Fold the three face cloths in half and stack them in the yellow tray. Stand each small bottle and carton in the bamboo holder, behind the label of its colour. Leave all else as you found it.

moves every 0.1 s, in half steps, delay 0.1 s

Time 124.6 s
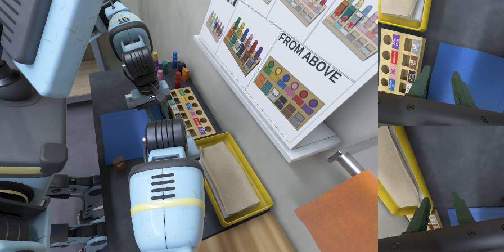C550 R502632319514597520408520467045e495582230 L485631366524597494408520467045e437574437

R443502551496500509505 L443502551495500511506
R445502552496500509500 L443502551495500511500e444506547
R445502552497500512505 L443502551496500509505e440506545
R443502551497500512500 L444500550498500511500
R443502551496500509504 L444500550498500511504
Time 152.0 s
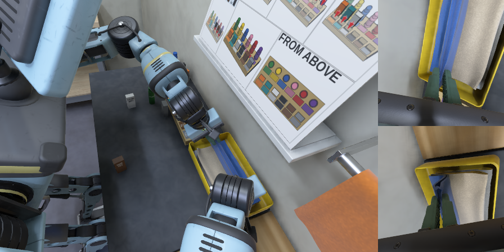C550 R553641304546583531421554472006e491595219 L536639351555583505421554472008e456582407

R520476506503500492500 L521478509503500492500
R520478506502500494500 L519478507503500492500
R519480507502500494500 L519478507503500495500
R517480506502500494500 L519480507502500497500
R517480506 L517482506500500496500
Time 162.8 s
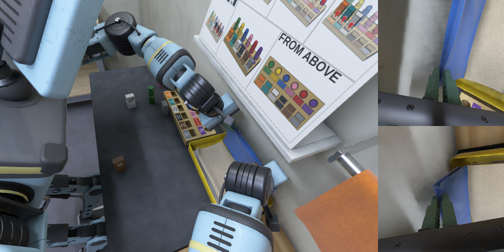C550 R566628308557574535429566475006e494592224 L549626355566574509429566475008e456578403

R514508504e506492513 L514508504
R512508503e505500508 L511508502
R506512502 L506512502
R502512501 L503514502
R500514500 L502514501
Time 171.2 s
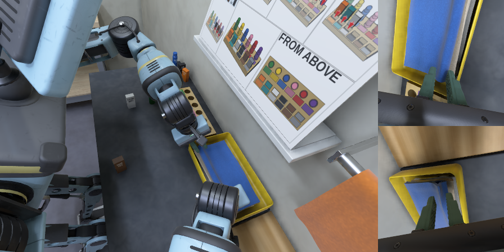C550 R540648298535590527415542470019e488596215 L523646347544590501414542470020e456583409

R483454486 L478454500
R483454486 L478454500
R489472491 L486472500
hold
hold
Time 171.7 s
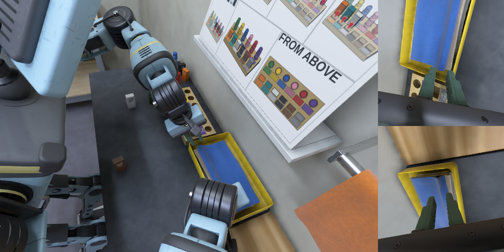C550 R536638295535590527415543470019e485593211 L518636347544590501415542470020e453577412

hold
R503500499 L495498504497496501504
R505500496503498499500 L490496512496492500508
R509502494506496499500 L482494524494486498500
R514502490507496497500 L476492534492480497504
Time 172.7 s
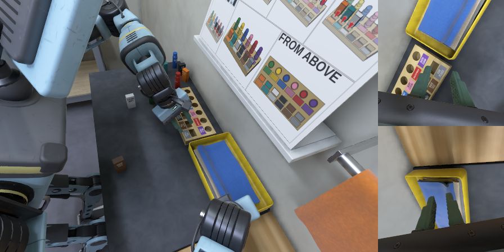C550 R543639291537585537418549470019e481596207 L507632361547588503430539440040e445574426

R521502485510494495500 L463486550488470497500
R520504484510494495500 L463486550488468497500
R521504485509496494500 L461488549487468499505
R521504485509496494500 L460490551487470499500
R522506488509496497500 L463490550488470497500
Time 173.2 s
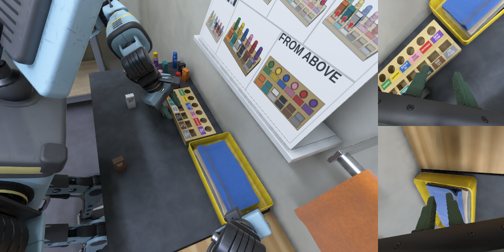C550 R548640287540579547422556472019e477599203 L497629375548587506452532418045e434573438

R523506491509496497500 L466494552489470498500e456498536
R523508494508496495500 L466498552489470498500
R524510496508496495500 L468500550488470497500
R525510497508496495500e503498502 L468504553488468497500
R524512499508496495500 L470506554487468499500
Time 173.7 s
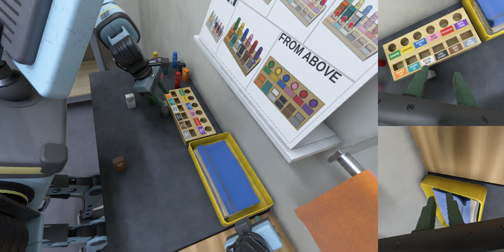C550 R555642285541573555425561473019e476601202 L488627390549587510479523405045e422574449

R526510500508496495500 L471506553488470497500
R526512500507496497500 L469506552488470497500
R524510499505496496500 L469506552488470497500e448514526
R525512497506496494500 L471504553488470497500e443512525
R524512499508496495500 L471504553488470497500
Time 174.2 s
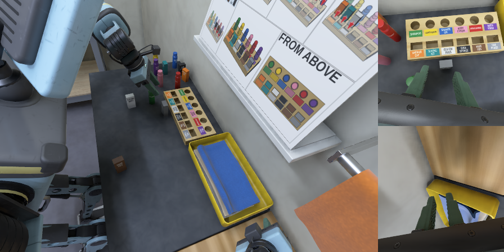C550 R562645285541568561429566474019e479602204 L479629405549586514509511401045e407579459

R523512501507496497500 L471508548489472498500
R524510499507496497500 L475510543489474498500
R523510498507496497500 L480514535491480499500
R517510499505496496500 L487516525496486500500
R512506500 L492514512498492499500
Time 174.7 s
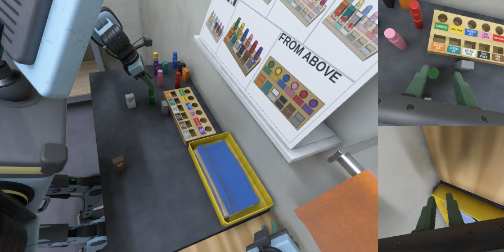C550 R568648285540563566432569476019e481605207 L472632417547587516532500405045e394585464

R507504500501500498500 L498512503
hold
hold
hold
L500504500
L499508502
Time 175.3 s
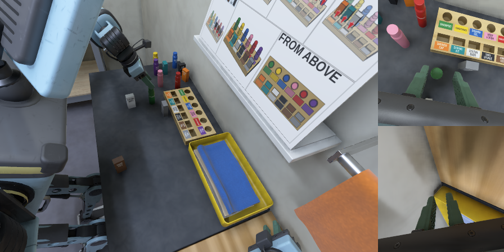C550 R569649285541562567433570476019e482606208 L472634418547587517534500406045e393586464

L501516503
L500522504
L500524504
L499526502e500504500
L500526500
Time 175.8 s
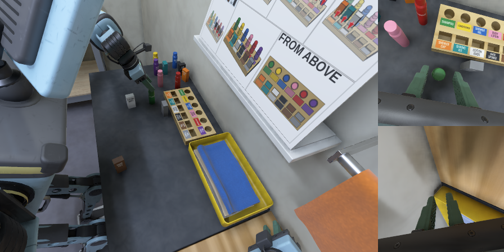C550 R569649285541562567433570476019e482606207 L472639419547587517534500406045e392589465

L500522500
L500518500
L499512502
hold
hold
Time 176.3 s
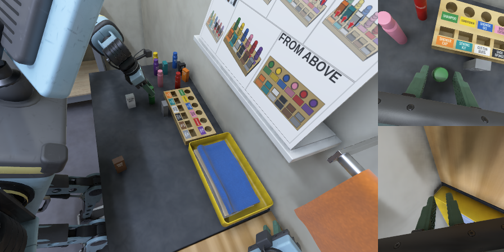C550 R569649285541562567433570476019e482606207 L472644419547587517534500406045e393590465

L500500500500500500496
hold
L500500500500500500496
L500500500500500500496
hold
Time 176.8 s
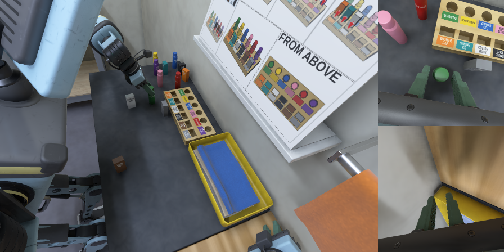C550 R569649285541562567433570476019e482606207 L472644419547587517534500406037e392590465

L500500500500500500496
hold
L500500500500500500496
hold
L500500500500500500496
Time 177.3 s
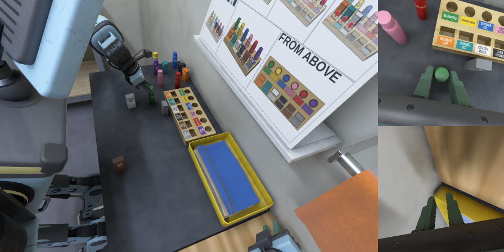C550 R569649285541562567433570476019e482606207 L472644419547587517534500406029e392590465

hold
L500500500500500500496
hold
L500500500500500500496
L500500500500500500505
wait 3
L500494500
L500486500
L500476500
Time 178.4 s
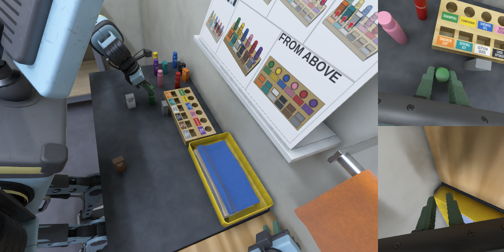C550 R569649285541562567433570476019e482606207 L472643419547587517534500406025e392590465

L502468501
L504464500
L509466501
L522474507
L536484514e519486493
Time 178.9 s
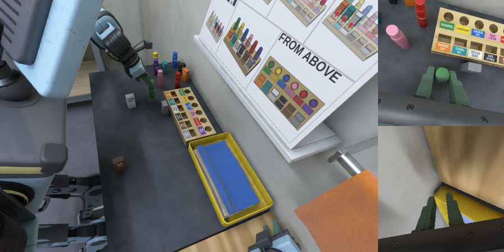C550 R569649285541562567433570476019e482606207 L473635419547587517534500406025e392587465

L549494517e527486491
L556498520
L558500521
L558500521
L558498521
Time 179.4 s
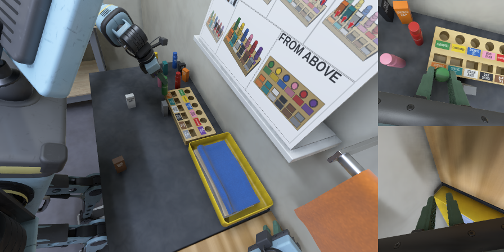C550 R569649285541562567433570476019e482606208 L487634424547587517534500406025e400585463

L559498519
L555500519e536492485
L549500517
L536498514
L523500508
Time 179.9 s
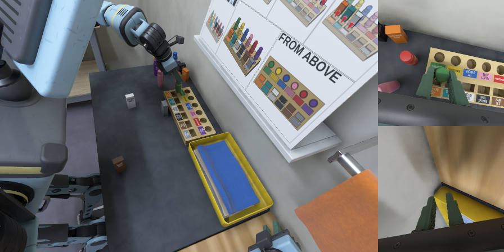C550 R570649285541562567433570476019e482606208 L502633429547587516533500406025e409584459

L511500505
hold
hold
hold
L502500501
L506500502502500501500
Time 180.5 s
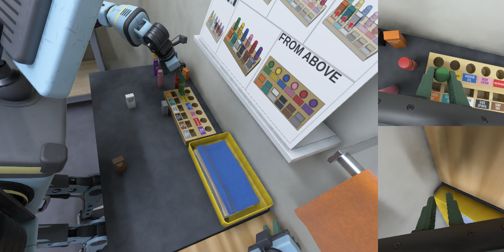C550 R569649285541562567433570476019e482606208 L504633430547587517534500406025e411584459

L509502504
L511502505
L511502505
L509502504
L509502504
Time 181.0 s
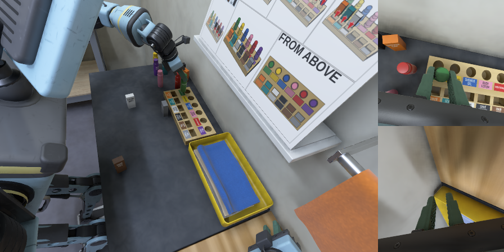C550 R569649285541562567433570476019e482606207 L507634431546587517534501406025e413585458

L510502506
L510502506
L509502504
L509502504
L509502504501500498500
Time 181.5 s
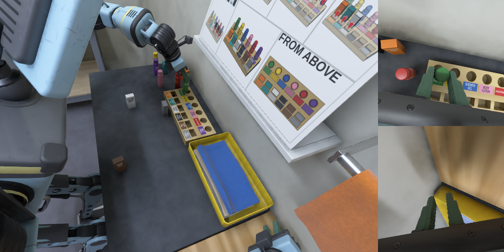C550 R569649285541562567433570476019e482606208 L510635432546587517534501406025e414585457

L509502504
L508504505
L507506504
L506508502
L502510501
